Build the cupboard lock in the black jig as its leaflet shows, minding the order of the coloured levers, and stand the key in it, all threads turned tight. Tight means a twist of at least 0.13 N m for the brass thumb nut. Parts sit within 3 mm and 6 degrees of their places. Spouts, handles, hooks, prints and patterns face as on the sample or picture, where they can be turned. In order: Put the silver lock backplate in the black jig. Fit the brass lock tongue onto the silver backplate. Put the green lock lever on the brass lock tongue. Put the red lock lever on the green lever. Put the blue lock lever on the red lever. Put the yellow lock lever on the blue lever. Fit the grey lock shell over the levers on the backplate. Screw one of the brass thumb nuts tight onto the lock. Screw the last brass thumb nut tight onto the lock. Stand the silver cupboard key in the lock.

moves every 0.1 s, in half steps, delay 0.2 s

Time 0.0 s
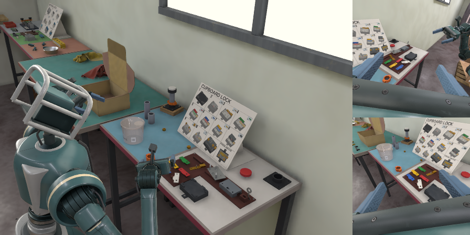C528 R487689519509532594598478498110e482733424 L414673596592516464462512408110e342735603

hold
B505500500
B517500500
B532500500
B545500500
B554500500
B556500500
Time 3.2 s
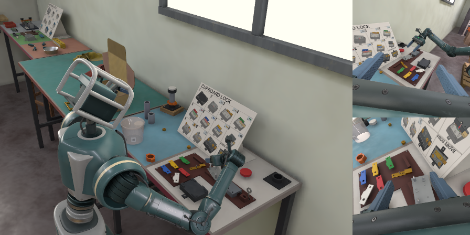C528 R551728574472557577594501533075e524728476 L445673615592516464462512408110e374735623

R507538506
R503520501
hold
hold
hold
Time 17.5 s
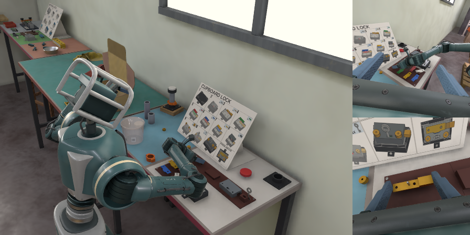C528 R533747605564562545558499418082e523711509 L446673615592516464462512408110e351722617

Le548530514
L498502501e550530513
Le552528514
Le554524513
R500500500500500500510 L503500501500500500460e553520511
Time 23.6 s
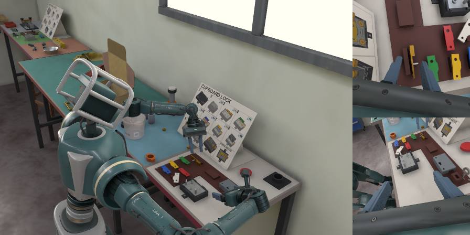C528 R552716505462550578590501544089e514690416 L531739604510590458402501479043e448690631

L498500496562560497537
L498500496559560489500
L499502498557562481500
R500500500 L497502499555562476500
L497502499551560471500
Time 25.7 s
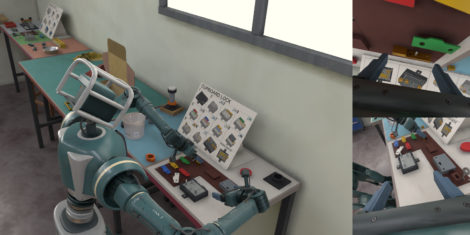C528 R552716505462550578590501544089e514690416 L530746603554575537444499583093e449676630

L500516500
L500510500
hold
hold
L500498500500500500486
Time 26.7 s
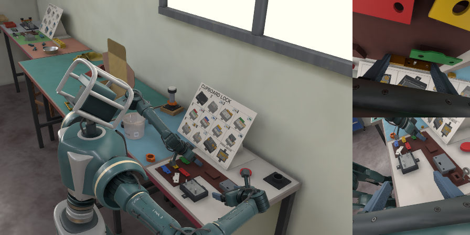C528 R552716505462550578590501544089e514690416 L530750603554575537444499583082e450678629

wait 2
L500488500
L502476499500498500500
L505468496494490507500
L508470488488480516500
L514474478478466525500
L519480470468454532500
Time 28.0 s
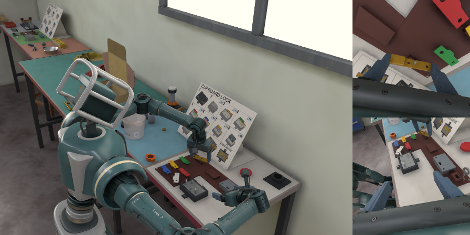C528 R552716505462550578590501544089e514690416 L536741593508598518409500542082e462677616

L525500458433434506500
L527502457433434497500
L526502460436434489500
R500500500 L523504463443438484500
L521506469450446481500
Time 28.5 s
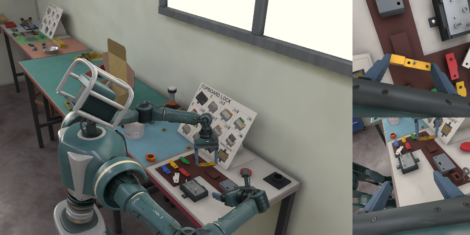C528 R552716505462550578590501544089e514690416 L543741581508591460402501482082e465689613

L516512473461456480500
L513516479470468483500
L508522488484482488500
L502522495493492494500
L499516498
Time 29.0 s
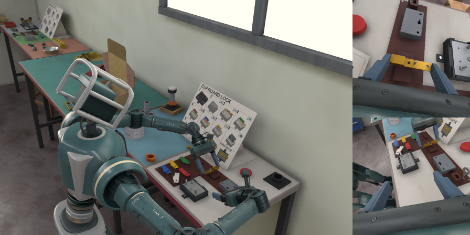C528 R552716505462550578590501544089e514690416 L547744573542567439417500444082e452704625

hold
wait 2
L500502500500500500496
L500506500500500500509
L500510500
L501510502
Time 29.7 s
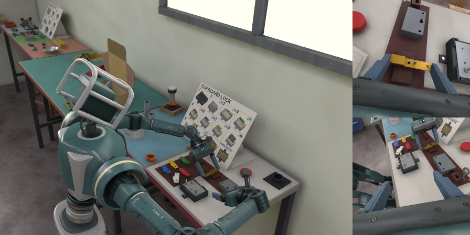C528 R552716505462550578590501544089e514690416 L547747573544565438418501442082e450707625

hold
L500502500
hold
hold
L500502500501500502511
hold
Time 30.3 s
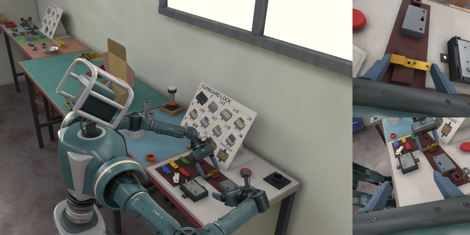C528 R552716505462550578590501544089e514690416 L547749573544565438418501442082e450708625

hold
hold
L500492500
L500482500
L501472502500490500500
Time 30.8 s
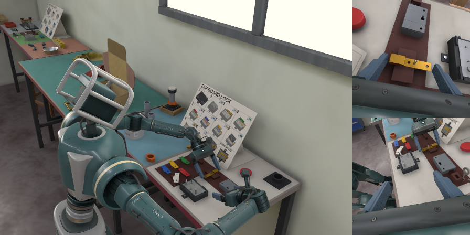C528 R552716505462550578590501544089e514690416 L547749573544566439418500442093e450708625

L500466500500478500500
L500468500503464501500
L500478500503454501500
L498486501501448502497
L497492499499446503500e495478509
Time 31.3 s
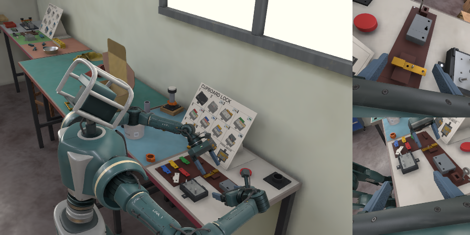C528 R552716505462550578590501544089e514690416 L548742573555566449431501427093e448702629

L500494500499446503496e505504496
L500498500499444503500
L501498502502434504497
L501500502502420504500
L502498499501410502497
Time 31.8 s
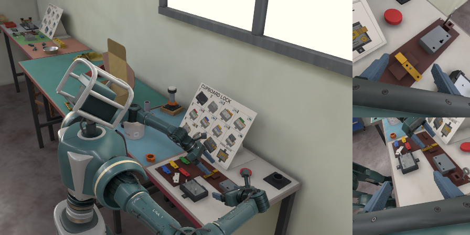C528 R552716505462550578590501544089e514690416 L547740573571567481474500403086e447697630

L500498500499410503500
L498498501499422503497
L498500501501440502500e547494438
L498508501501460502497
L500514500500480500500
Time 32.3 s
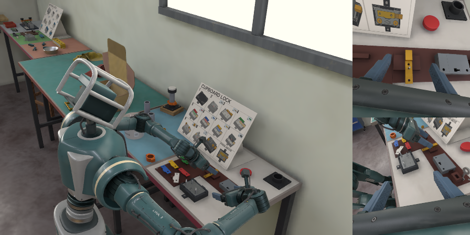C528 R552717505462550578590501544089e514690416 L547739573564569533546500411080e461703614

L500516500500492500497
hold
L500504500500502500497
hold
L500500500500500500497
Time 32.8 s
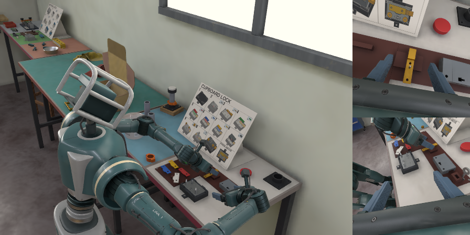C528 R552716505462550578590501544089e514690416 L547742573559569542558500419071e466703607

Le501492502
L500500500500500500497
hold
L500500500498500501497
hold
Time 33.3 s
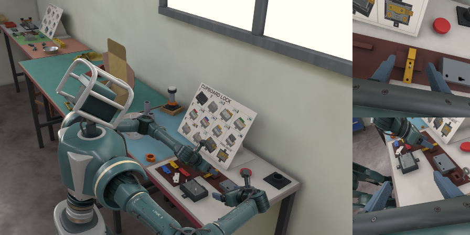C528 R552717505462550578590501544089e514690416 L547742573559569542558500418065e466702608

L500500500500500500497
hold
L500500500500500500476
L503506501
L506516504
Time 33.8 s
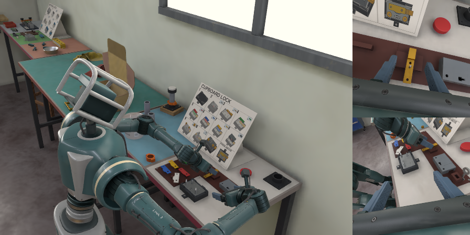C528 R552716505462550578590501544089e514690416 L547742573559569542558500418054e466702608

L506524504
L503526503e501500497
L502518499
hold
hold
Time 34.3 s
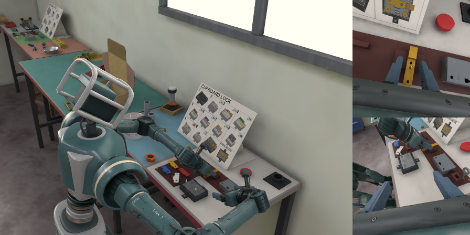C528 R552716505462550578590501544089e514690416 L548747574559569542558500418035e466703607

L500502500500500500479
hold
hold
L500500500
hold
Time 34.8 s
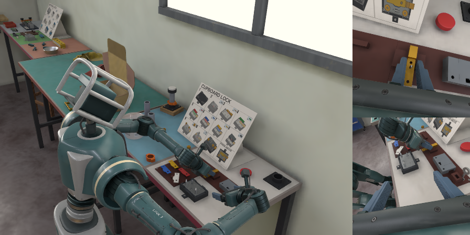C528 R552716505462550578590501544089e514690416 L548747574559569542558500418017e466703607

hold
L500490500
L499480498500504500500
L494468492500514500500
L490462483500524500500
L487464475500536500500
L483470466500548500500
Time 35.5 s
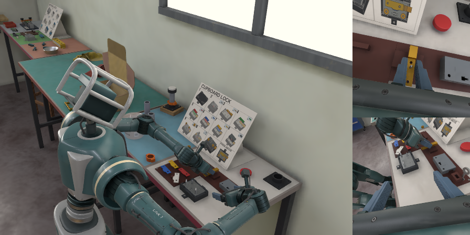C528 R552717505462550578590501544089e514690416 L548743573561569539554500416017e465701609

L479478457500562500500
L475486448500574500500e462482552
L470492443500582500500e459480551
L469498439500586500500e462482543
L469502439498586501500e474478529
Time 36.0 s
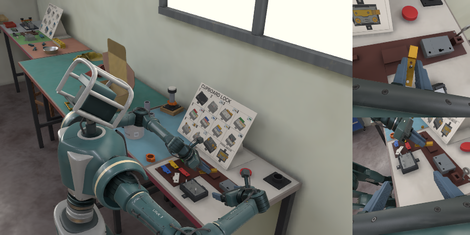C528 R552717505462550578590501544089e514690416 L542736563572569506508501400017e458696620

L470502441499584503500e486474517
L474504450500572500500e496480506
L479506457499562498500e502494499
L484512468500548500500
L489516474500536500500
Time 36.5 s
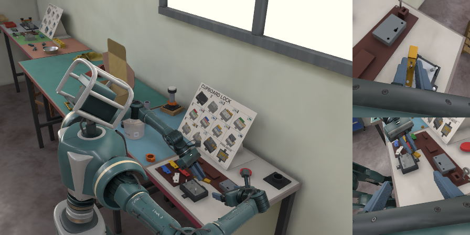C528 R552716505462550578590501544089e514690416 L534737548556570456438501421017e452691627

L493520484500522500500
L495522494500512500500
L497514499
hold
hold
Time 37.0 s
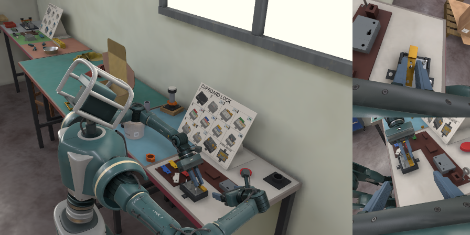C528 R552716505462550578590501544089e514690416 L531741542541570442418501442017e453695625

L500506500
L500512500
L502516499
L502514499
L500508500
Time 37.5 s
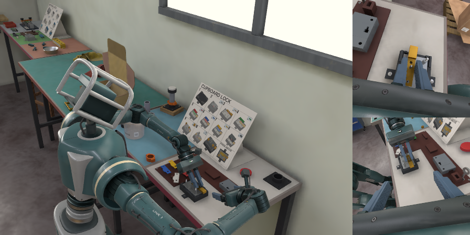C528 R552716505462550578590501544089e514690416 L531744542541570442418501443017e453696625

hold
hold
L500502500
L500502500500498500510
L500502500500498500507
hold
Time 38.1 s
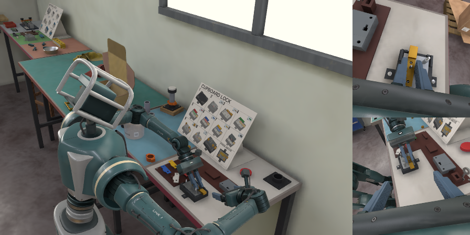C528 R552716505462550578590501544089e514690416 L531745542541570442418501443018e454697625

hold
L501500502
L499490503
L499478507
L495466522
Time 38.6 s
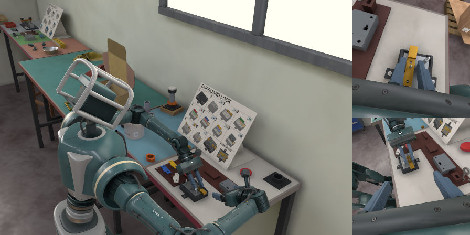C528 R552716505462550578590501544089e514690416 L531745542542570442419501442024e453697625

L488462542
L481468570
L476478589500502500520
L472488604
L472494609
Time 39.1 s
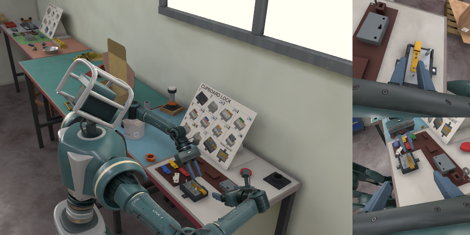C528 R552716505462550578590501544089e514690416 L528737554542570443419501442025e448693631

L471498611e429502536
L471502611e432502530
L472506604e438508523
L476510594e446508517
L482516574500500500500e463508510
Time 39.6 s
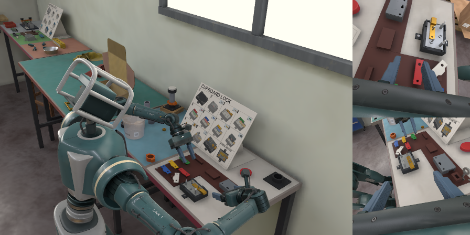C528 R552717505462550578590501544089e514690416 L521736583541570442418501442044e429694641

L488522551e478508505
L492528527
L497528512500498500500
L499516503
hold
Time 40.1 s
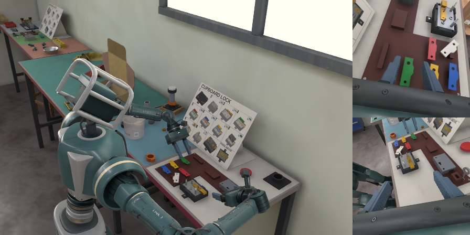C528 R552717505462550578590501544089e514690416 L517741598541570442418501442044e420697644

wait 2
L503510497
L506520493
L504526494
L503524497
L500516500
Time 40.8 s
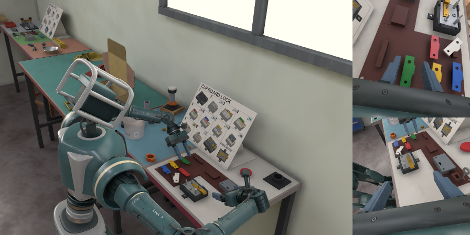C528 R552716505462550578590501544089e514690416 L517745598542570442419501442044e420699643

hold
hold
L500500500500502500479
hold
hold
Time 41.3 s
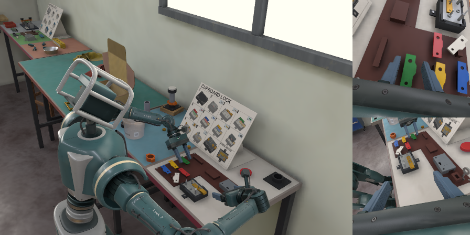C528 R552716505462550578590501544089e514690416 L517748597542570442419501442044e421700643

hold
hold
hold
L502488499
L500476496
L504460485
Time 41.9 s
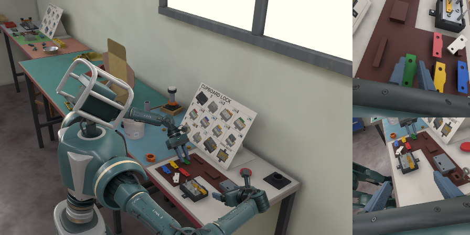C528 R552716505462550578590501544089e514690416 L517748597541570442418501442025e421701643

L507450471
L512446449
L516454427
L520468408
L524482395
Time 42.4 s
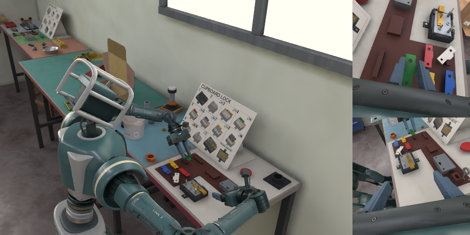C528 R552716505462550578590501544089e514690416 L519738591542570442418501442025e423696643

L523492389e563480474
L525498388e567480468
L524504395e568490461
L520508403
L516516427
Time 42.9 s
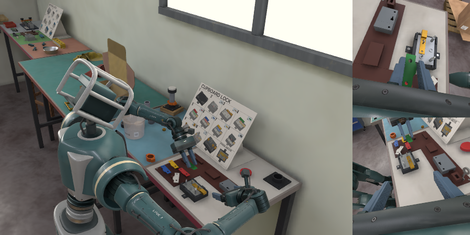C528 R552717505462550578590501544089e514690416 L525733564541570442418501443025e439691637

L511522447
L506526469
L502524486
L501514497
L500504500
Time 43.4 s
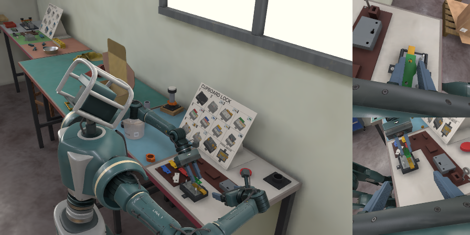C528 R552717505462550578590501544089e514690416 L528737545541570442418501443025e450692629

hold
hold
L500504500
L500508500500498500500
L500512500
L500512500
